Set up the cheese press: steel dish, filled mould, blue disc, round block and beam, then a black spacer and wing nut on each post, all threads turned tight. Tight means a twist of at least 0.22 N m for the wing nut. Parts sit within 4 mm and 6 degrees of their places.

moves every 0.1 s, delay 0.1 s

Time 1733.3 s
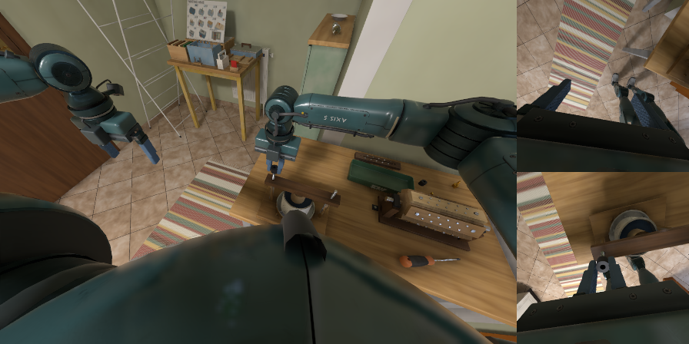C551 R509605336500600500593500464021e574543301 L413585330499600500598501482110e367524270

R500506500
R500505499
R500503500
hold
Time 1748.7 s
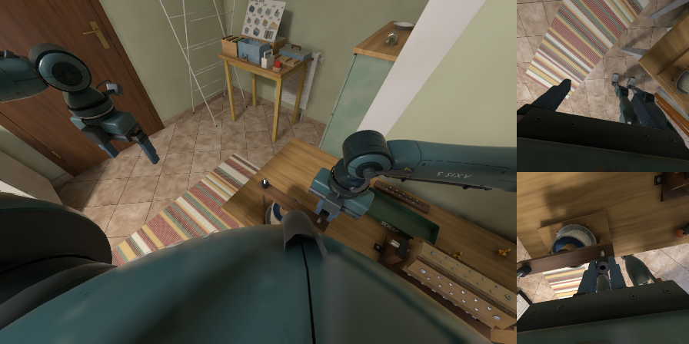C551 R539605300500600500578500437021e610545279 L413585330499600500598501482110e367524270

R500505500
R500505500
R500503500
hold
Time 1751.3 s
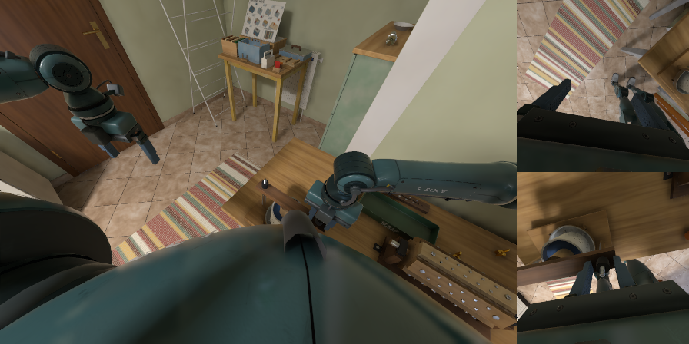C551 R539616299500600500578500437038e609550279 L413585330499600500598501482110e367524270

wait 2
R500487500
R502473500500501500503
R513467499500505500500
R527468498500510500506
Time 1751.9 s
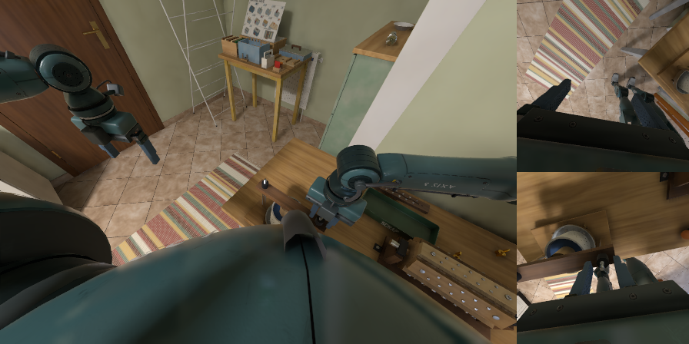C551 R539610299500600501577500436038e610547279 L413585330499600500598501482110e367524270

R540483496500516500500
R549500494500519500504
R553509494499521500500
R553510494499521499504
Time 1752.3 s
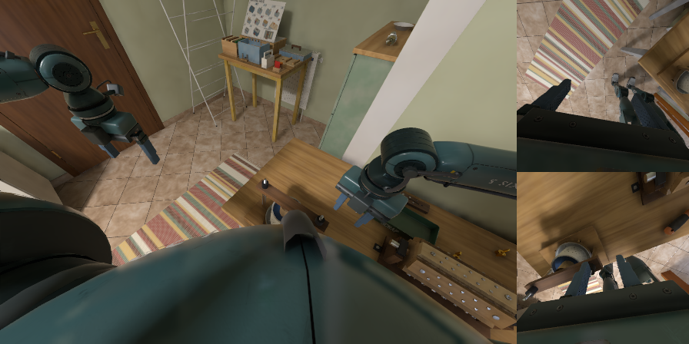C551 R555602298500600501561501421048e622542263 L413585330499600500598501482110e367525270

R553509495500521499500
R553509494500521500503
R553510494500521500500
R553510494500520499504
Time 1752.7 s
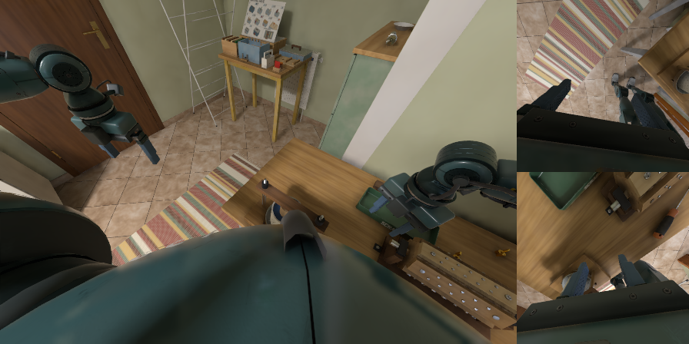C551 R579607295500600500533500406055e629542240 L413585330499600500598501482110e367525270

R553509495500521499500
R553509495500521499504
R553509495500521499500
R553509495500521500504
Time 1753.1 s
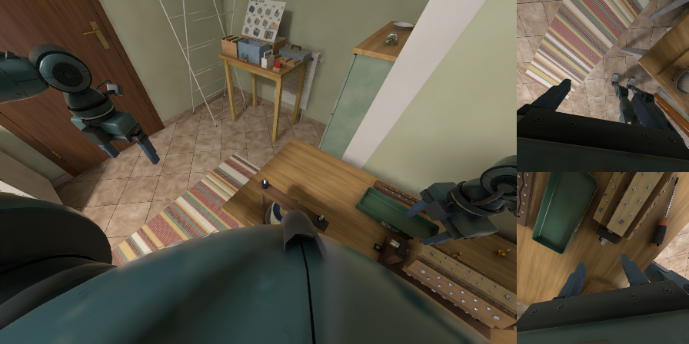C551 R603611292500600500501500400063e631540225 L413585330499600500598501482110e367525270

R553510494500520500500
R553510494500520499504
R553509494500521499500
R554509495500521499504
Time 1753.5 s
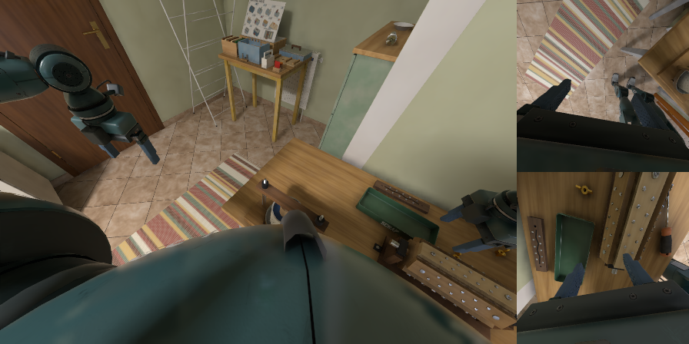C551 R626615289500600500470500405071e630539218 L413585330499600500598501482110e367525270

R553509495500521499500
R552511494500520499503
R547520494500518499500
R538530496500515499500
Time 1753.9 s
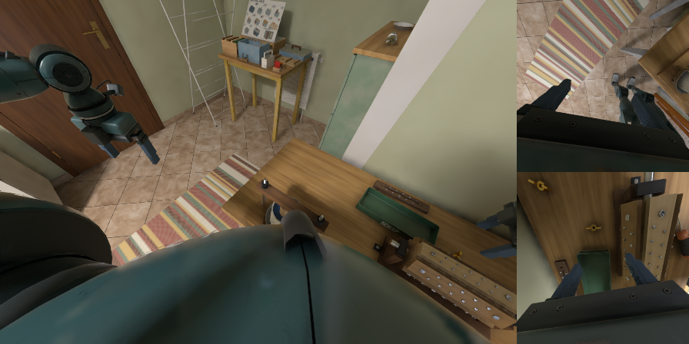C551 R650619287500600500441500419078e630540219 L413585330499600500598501482110e367525270

R523540498500509499500e501509522
R509546499e500510524
R501538500
R499528499
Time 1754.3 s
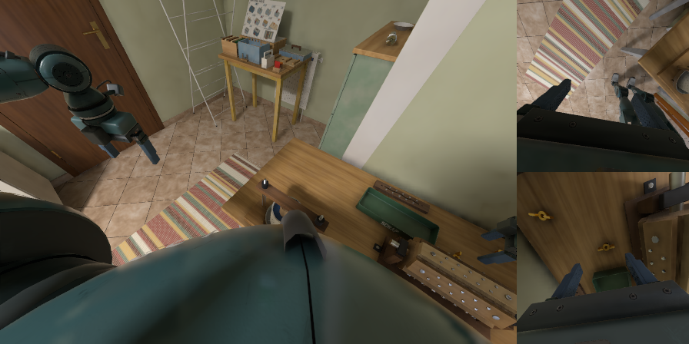C551 R661636285500600500430500429078e630544229 L413585330499600500598501482110e367525270

R500514500
R500504500
hold
hold
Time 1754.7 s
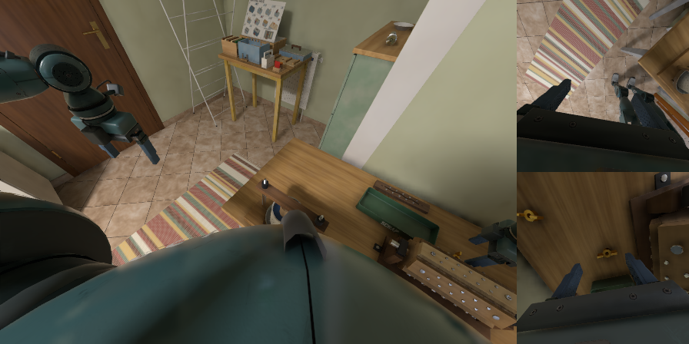C551 R661643285501600500430500428078e630546232 L413585330499600500598501482110e367524270

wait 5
R500500501
hold
hold
hold
R500508501500501500500
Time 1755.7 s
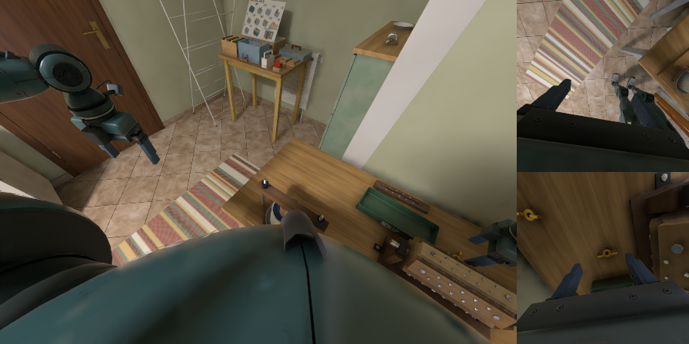C551 R661643285501600500430500428078e630546232 L413585330499600500598501482110e367524270

R500516502
R501520501
R501521500
R500520499
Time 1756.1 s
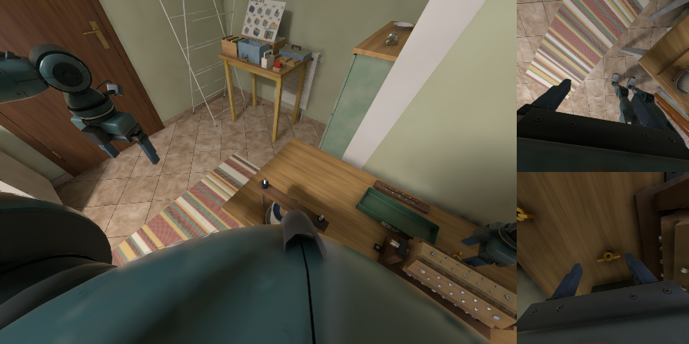C551 R661650286500600500430500429078e629549235 L413585330499600500598501482110e367524270

R500516500
R500509500
hold
hold
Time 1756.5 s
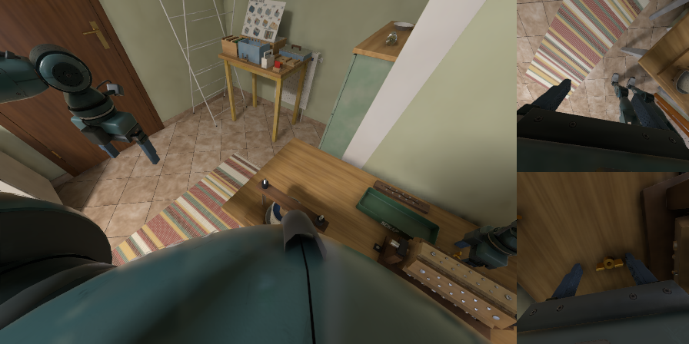C551 R661656286500600500430500429078e628553239 L413585330499600500598501482110e367524270

R500500500500500500494
R500500500
R500500500500500500494
R500500500500500500494
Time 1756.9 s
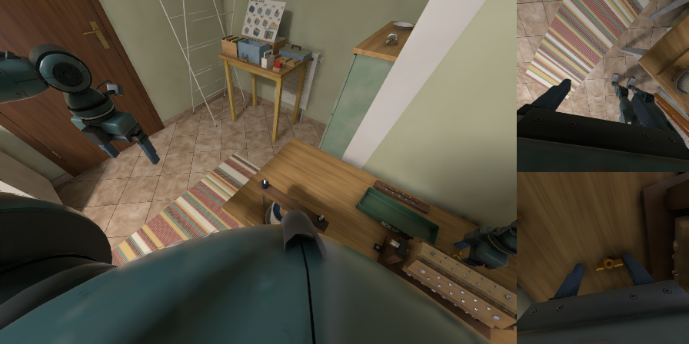C551 R661656286500600500430500429069e628553239 L413585330499600500598501482110e367524270

R500500500500500500494
R500500500500500500494
R500500500500500500494
R500500500500500500494
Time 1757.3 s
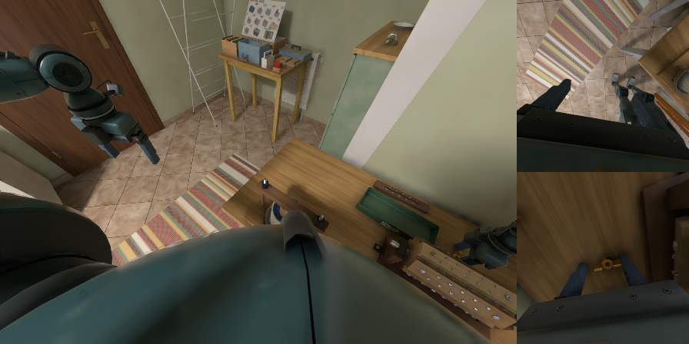C551 R661656286501600500430500429057e628553239 L413585330499600500598501482110e367524270

R500500500500500500494
R500500500500500500494
R500500500500500500494
R500500500500500500494
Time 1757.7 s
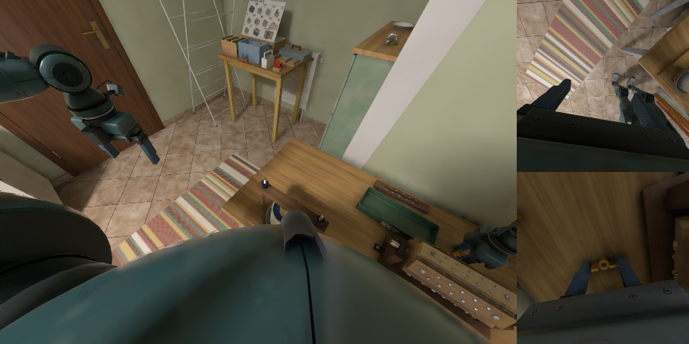C551 R661656286500600500430500429045e628553239 L413585330499600500598501482110e367524270

R500500500500500500494
hold
hold
R500500500500500500494
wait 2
R500487500
R500472500
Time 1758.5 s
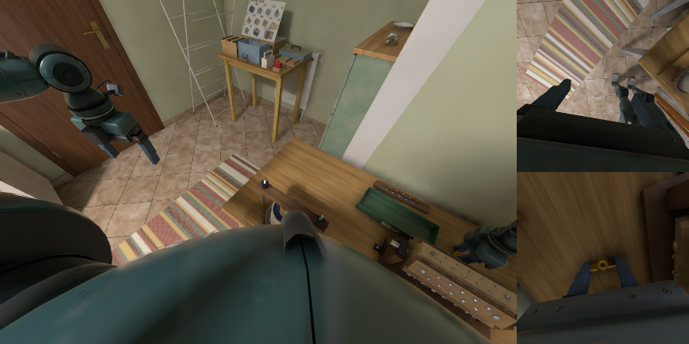C551 R661656286501600500430500429043e628553239 L413585330499600500598501482110e367524270

R499459500
R496452501500499500500
R487451504500497501500
R476455507500495501500
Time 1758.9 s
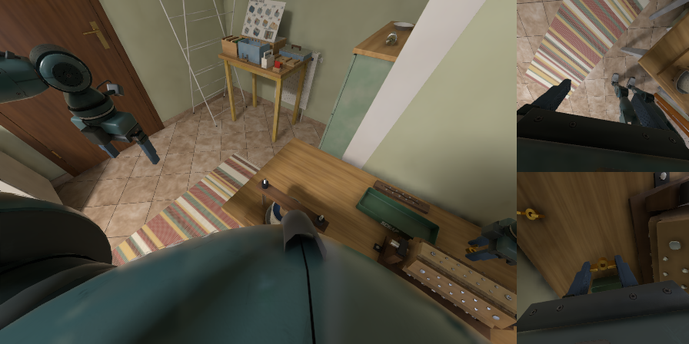C551 R660639286501600500430501429043e630545230 L413585330499600500598501482110e367524270

R465466510500493500500
R456476513500491501500
R450485514499490501500
R449490514499490501500
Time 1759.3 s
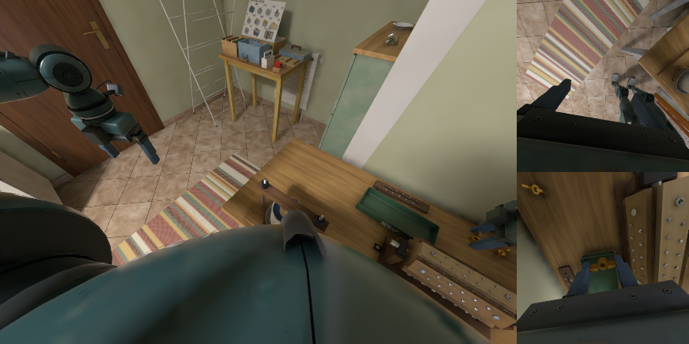C551 R646624290501600501438501422043e631541223 L413585330499600500598501482110e367524270

R448492514500489501500
R448491515500489501500
R448491515500489500500
R449492514500489500500e500500522
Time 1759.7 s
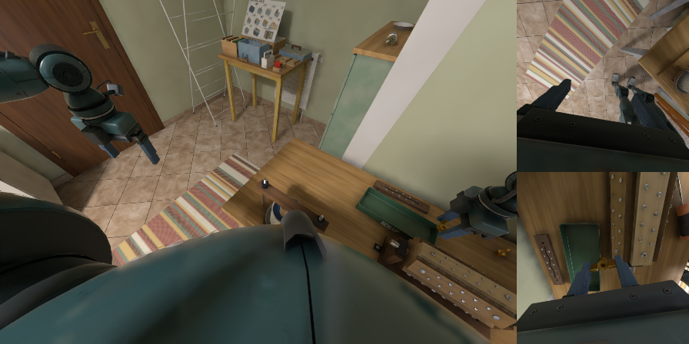C551 R623619297501600500451500413043e631541226 L413585330499600500598501482110e367524270

R449492514500489501500e499498525
R449491514500490501500
R449491514500490500500
R449491514500489500500
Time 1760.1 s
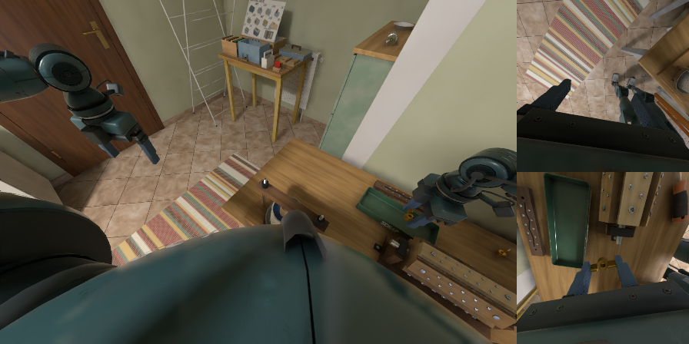C551 R600615303500600500466501406043e630541237 L413585330499600500598501482110e367524270

R449491514500489500500
R449491514499489500500
R449491515500489501500
R448491514500490501500e480498543
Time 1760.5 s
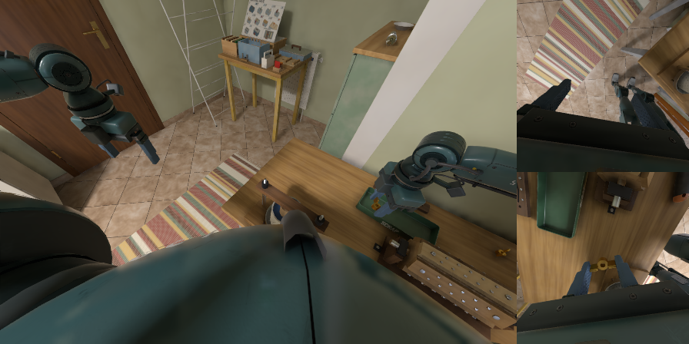C551 R578611310501600500483500402043e625543255 L413585330499600500598501482110e367524270

R449491514500490500500
R450491515500489500500
R449492515500489501500
R449491514500489500500
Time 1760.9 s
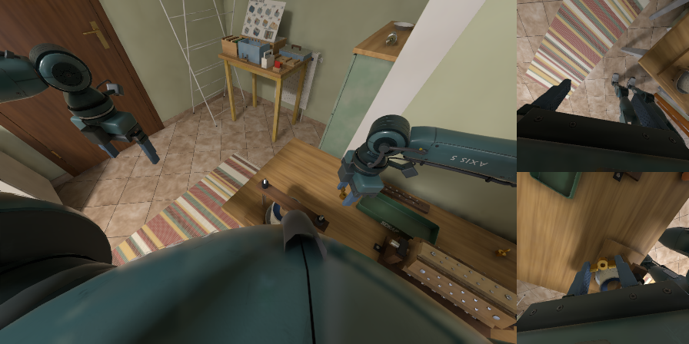C551 R555607316501600500499500400043e615543274 L413585330499600500598501482110e367524270

R449491514501489500500
R449491514501490500500
R449491515500490501500e458496530
R449491515500489501500e456493527
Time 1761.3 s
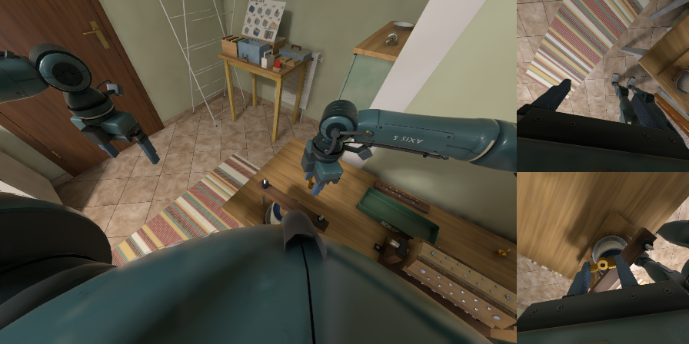C551 R532604322501600500515500401043e598542290 L413585330499600500598501482110e367524270

R451492514501489500500e455496523
R454492513501491500500e458497518
R464493510500493501500
R475496507500494501500
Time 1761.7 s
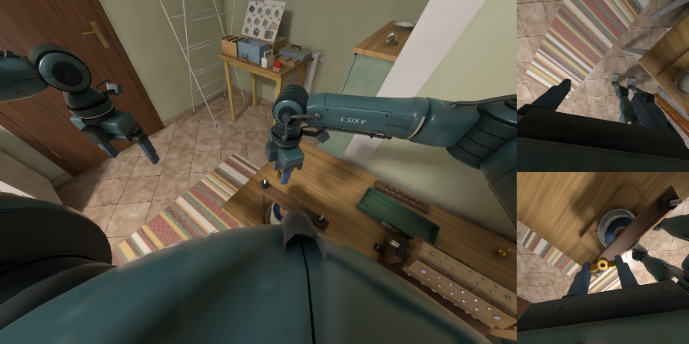C551 R510599329501600500531500405043e578540300 L413585330499600500598501482110e367524270

R487498504
hold
hold
hold
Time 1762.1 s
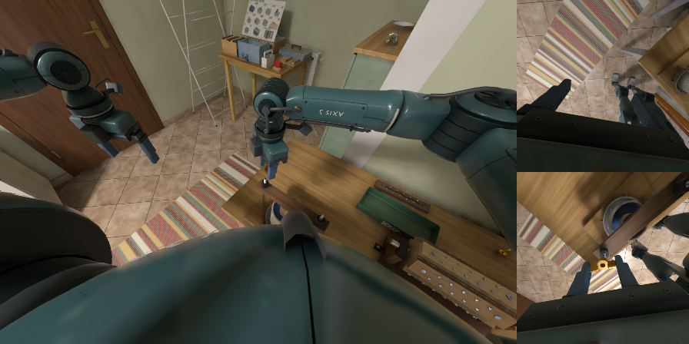C551 R503598331500600500536500407043e572539302 L413584330499600500598501482110e367524270

hold
hold
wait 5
R497504498
R495508496
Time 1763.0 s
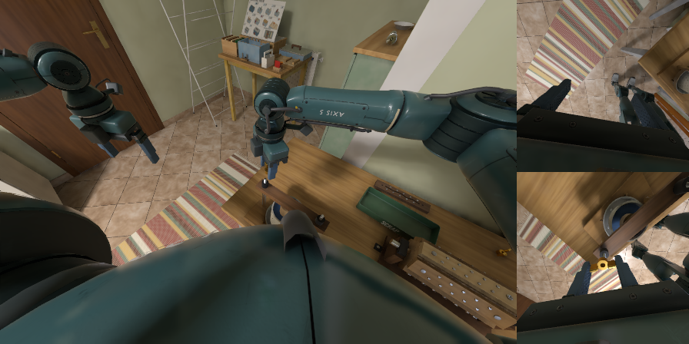C551 R503598330500600500535500406043e572539302 L413584330499600500598501482110e367524270

R496509497
R499509499
R501509500
R500509500
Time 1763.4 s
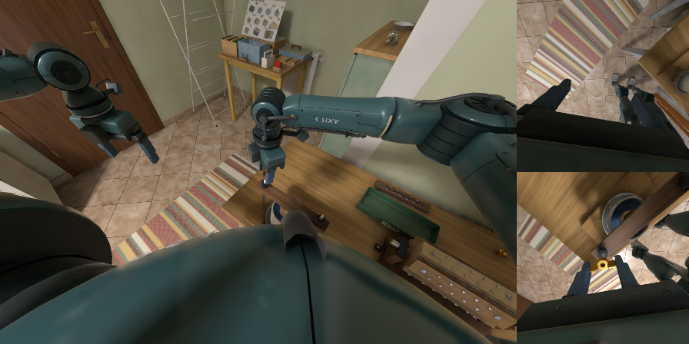C551 R502602329500600500536500407043e571541302 L413584330499600500598501482110e367524270

R500508500
R500506500
R500505500
R500505500
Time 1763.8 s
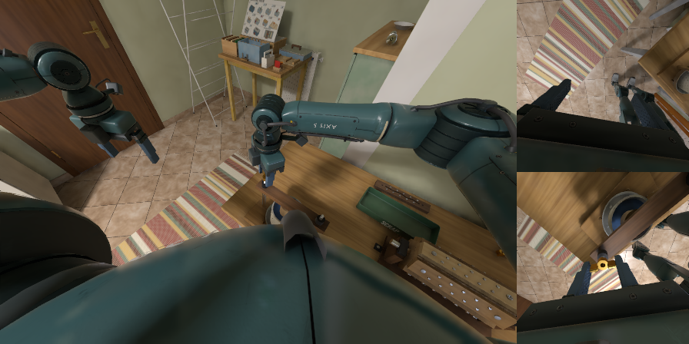C551 R502606329500600500535500406043e571543302 L413584330499600500598501482110e367524270

R500503500
R500501500
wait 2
R500502500
R500503500
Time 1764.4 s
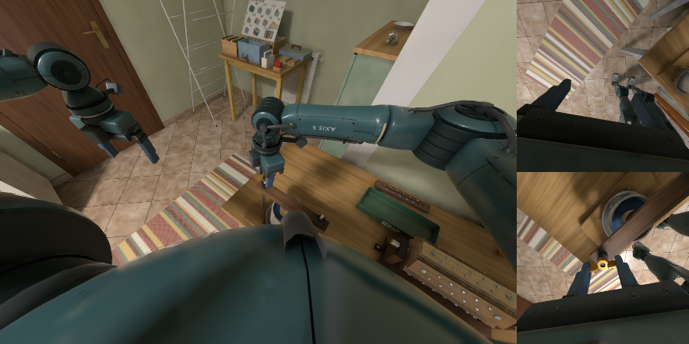C551 R502607329500600500535500406043e571544302 L413584330499600500598501482110e367524270

R500504500
R500504500500500500513
hold
hold
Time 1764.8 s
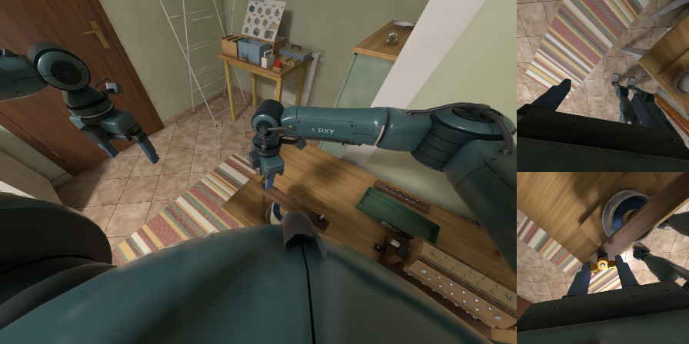C551 R502609329500600500535500406047e570545302 L413584330499600500598501482110e367524270

hold
R499500499
R491497495
R484495491
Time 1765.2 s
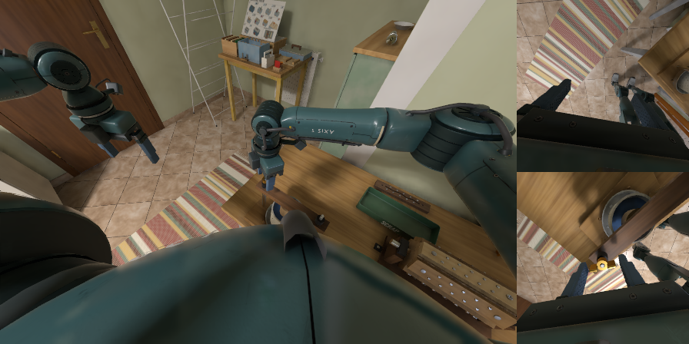C551 R501609329500600500535500406056e570545302 L413584330499600500598501482110e367524270

R490494487
R502496487
R513498497500497500500
R521500508500494500500
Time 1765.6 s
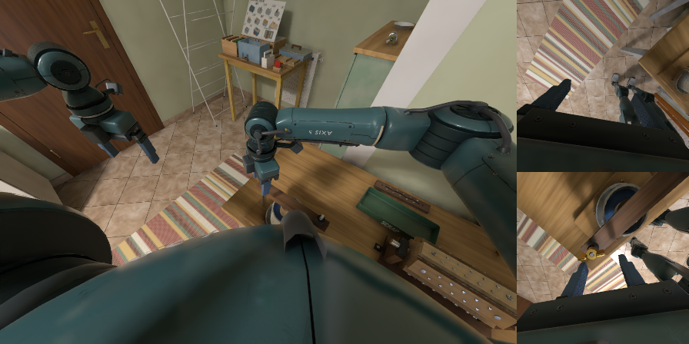C551 R499606324500600500536501407056e569544303 L413584330499600500598501482110e367524270

R523500509500493500500
R524500504500494499500
R521500496500494500500
R516500490500493500500
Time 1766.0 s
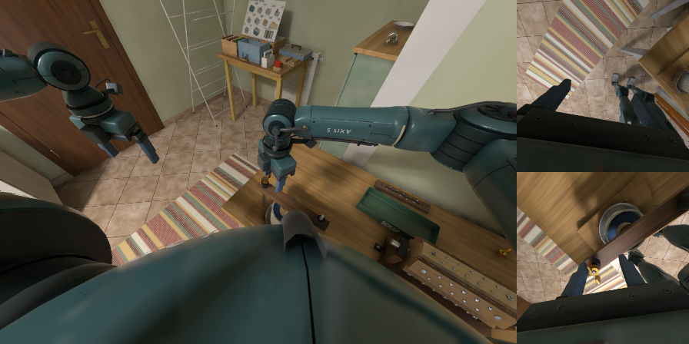C551 R509606326500600501545500411056e577543300 L413584330499600500598501482110e367524270

R508501485500493499500
R499501481499493499500
R490500482499493500500
R485500486500493500500
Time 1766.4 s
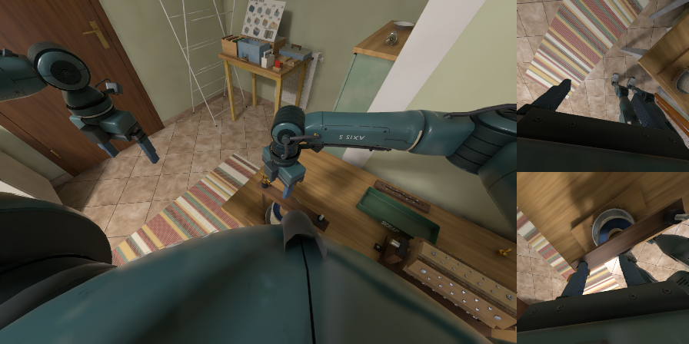C551 R511607320500600501554500416056e581543299 L413584330499600500598501482110e367524270

R481500493500493500500
R481500500499493501500
R485500509499493501500
R490500515500493500500
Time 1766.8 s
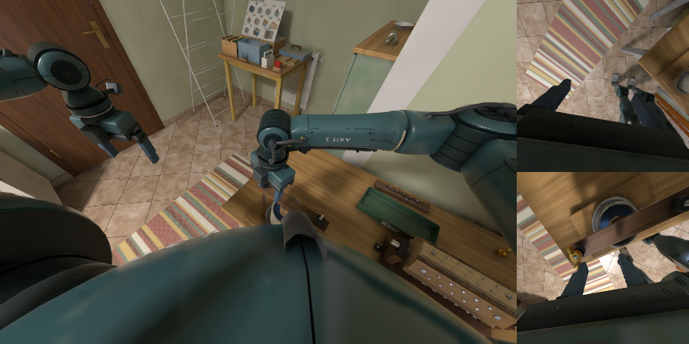C551 R504607318500600500563500422056e576543301 L413584330499600500598501482110e367524270

R497500519501493500500
R505500522501493500500
R513500520500493501500
R519500517500494501500
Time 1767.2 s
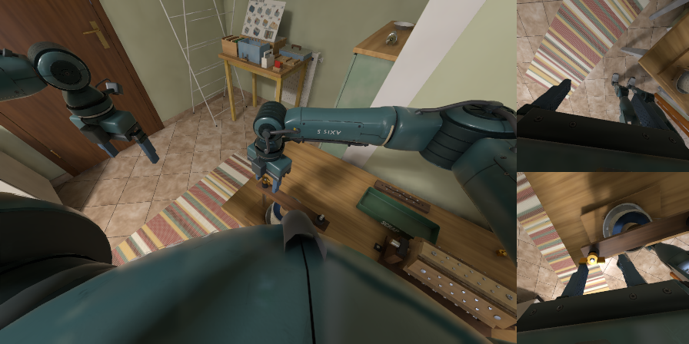C551 R503607326500600500571500430056e573543302 L413584330499600500598501482110e367524270

R522500510501494500500
R521500500501494500500
R516500491500493500500
R511500485500493499500
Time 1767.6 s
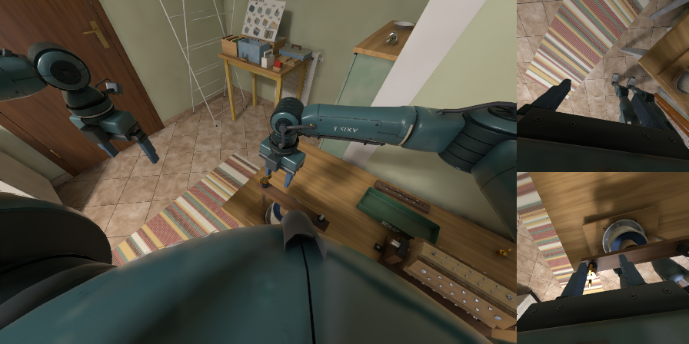C551 R512607329499600501578501437056e579543300 L413584330499600500598501482110e367524270

R503501481500493499500
R495501481499493500500
R488500484499493500500
R484500488499493500500
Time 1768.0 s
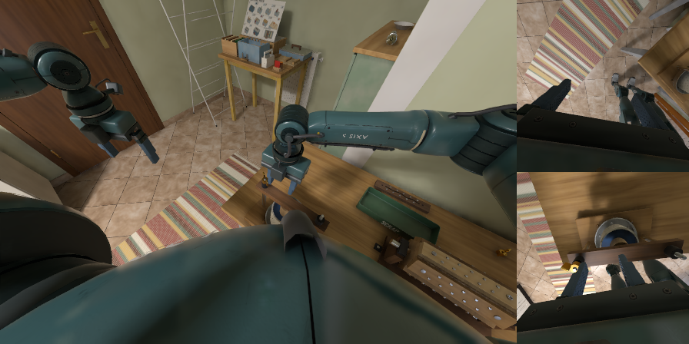C551 R512607322500600501584501446056e583543298 L413584330499600500598501482110e367524270

R482500497500493500500
R483500506500493500500
R488500514500493500500
R493500520500493500500
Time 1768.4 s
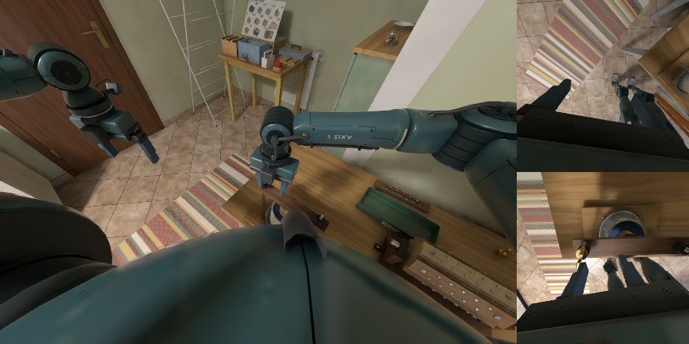C551 R505607321500600500589500455056e577543301 L413584330499600500598501482110e367524270

R501500523500494501500
R508500523500494501500
R514500520501494500500
R518500513501493500500
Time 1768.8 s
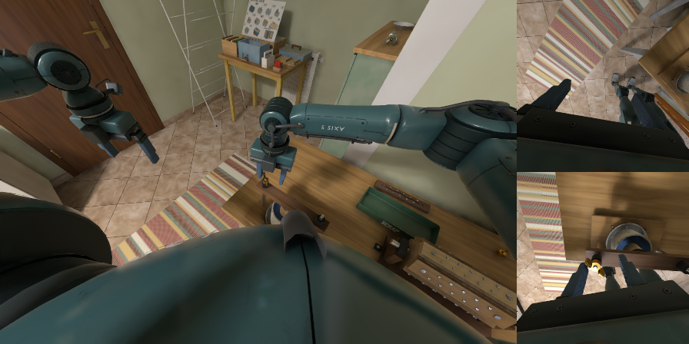C551 R507607331500600500593500464056e574543301 L413584330499600500598501482110e367524270

R519500502500493500500
R517500494500494500500
R512501487500494500500
R507501482500493500500
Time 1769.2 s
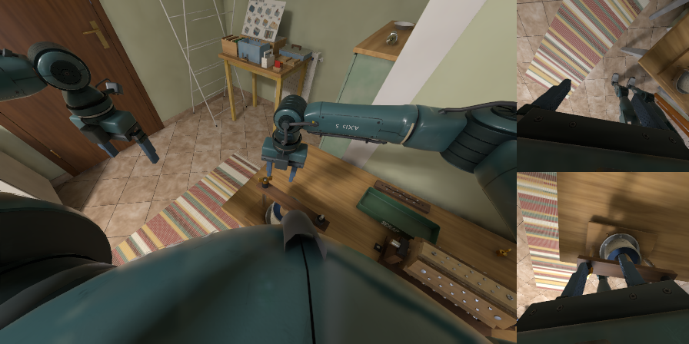C551 R514607331499600501597501474056e580543299 L413584330499600500598501482110e367524270

R499500480500493500500
R492500481499493499500
R486500486499493499500
R483500494500493500500
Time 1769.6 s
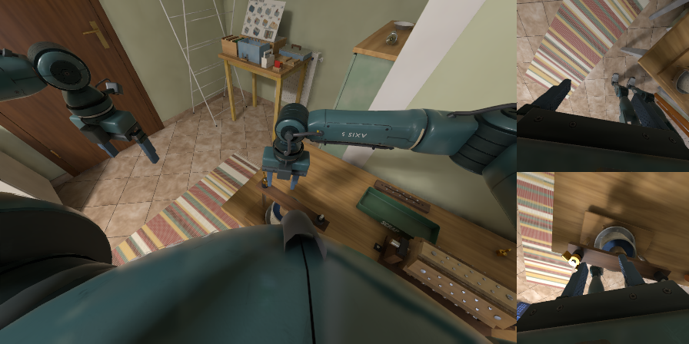C551 R512607323500600501599500484056e582543299 L413584330499600500598501482110e367524270

R483501504500493500500
R485501512499493501500
R489500518500493501500
R495500523500493500500
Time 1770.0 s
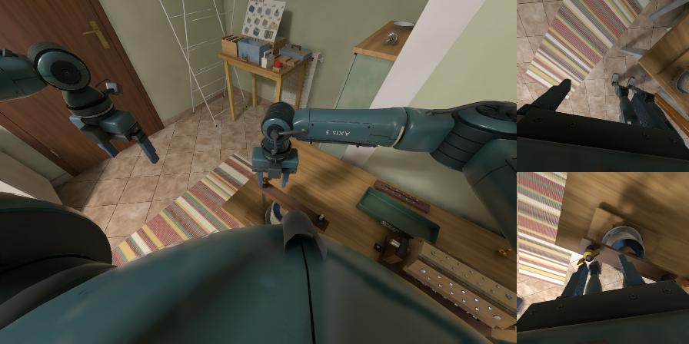C551 R506607326500600500600500495056e576543301 L413584330499600500598501482110e367524270

R503500524500493500500
R509500522501493500500
R514500515501494500500
R517500507501494500500
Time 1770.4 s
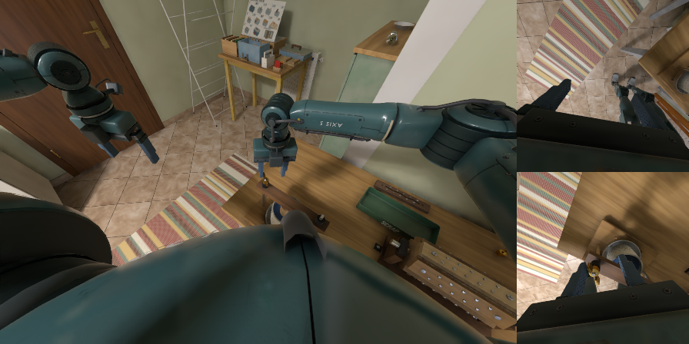C551 R508607335500600500600500506056e573543302 L413584330499600500598501482110e367524270

R518500498501494500500
R516500490500493500500
R510500483499493500500
R504500479500493500500
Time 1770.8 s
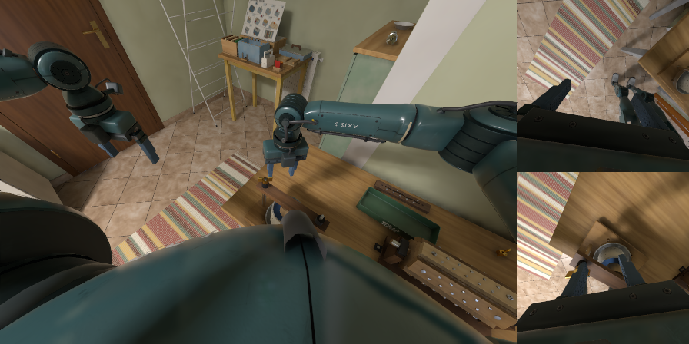C551 R514607333499600501599501516056e579543300 L413584330499600500598501482110e367524270

R496500480500493500500
R489500485499493500500
R484501493499493500500
R482501500500493500500
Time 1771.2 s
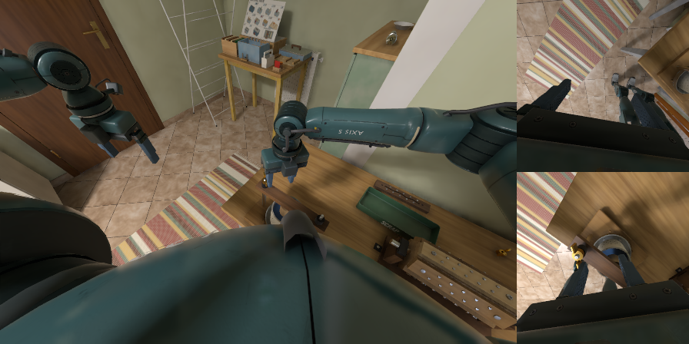C551 R512607326499600500597500526056e581543299 L413584330499600500598501482110e367524270

R482501508500493500500
R483500514500494500494
R484501509500496500500
R486503502
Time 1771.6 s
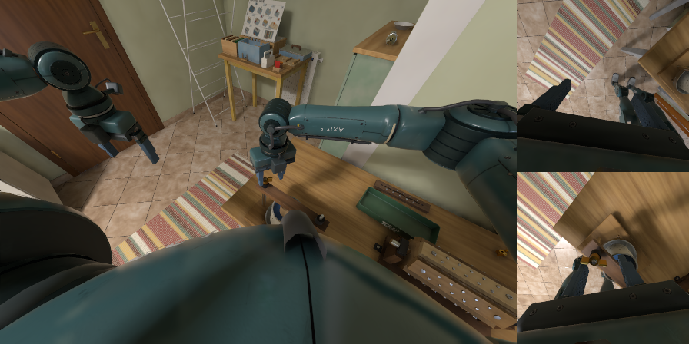C551 R505608330500600500594500535050e574543302 L413584330499600500598501482110e367524270

R492503498500500500494
hold
R501500500500500500494
hold
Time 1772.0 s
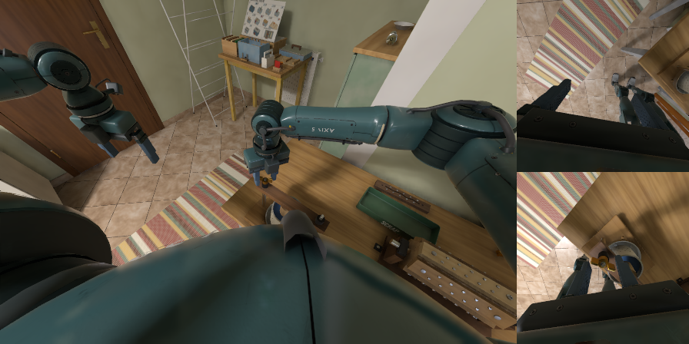C551 R502608329500600500593500536040e570544302 L413584330499600500598501482110e367524270

R499500500500500501494
hold
R500500500500500500494
hold
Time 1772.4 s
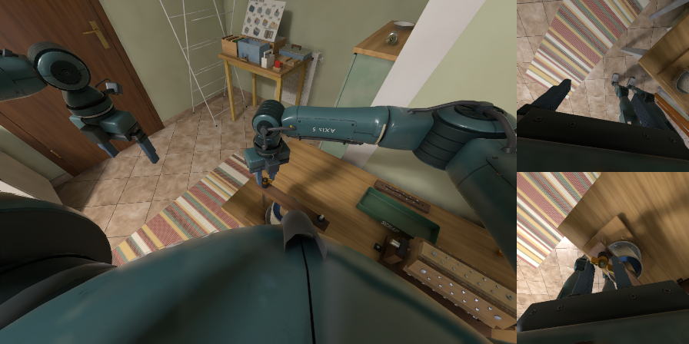C551 R502608329499600500593501536028e571544302 L413584330499600500598501482110e367524270

hold
R499499500500521500500
R499499500500541500500
R500500500500547500500
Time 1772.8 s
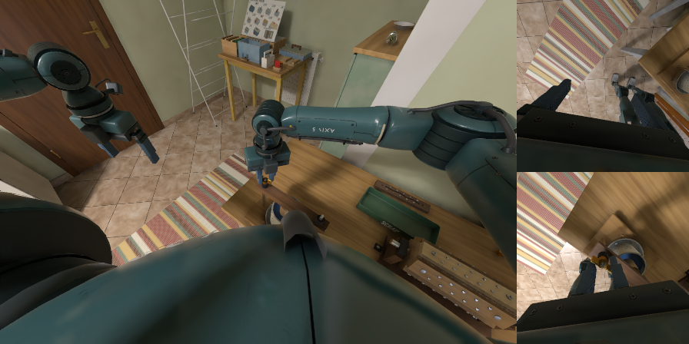C551 R502608329500600500599500515026e571544302 L413584330499600500598501482110e367524270

R500500500500548499500
R500500500500548499500
R500500500500545500500
R500500500500528500500
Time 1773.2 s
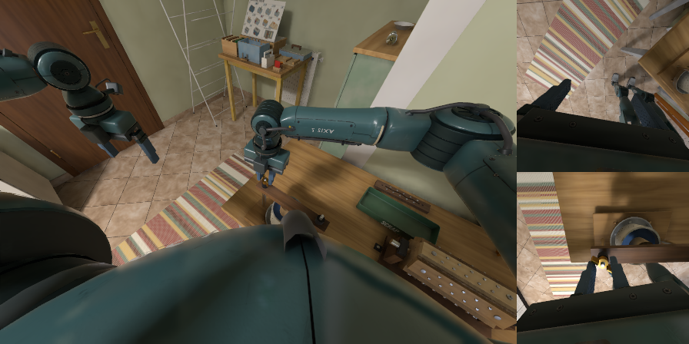C551 R502608330500600501584500446027e570545302 L413584330499600500598501482110e367524270

R500500500500511500500
hold
hold
R500500500500501500513
hold
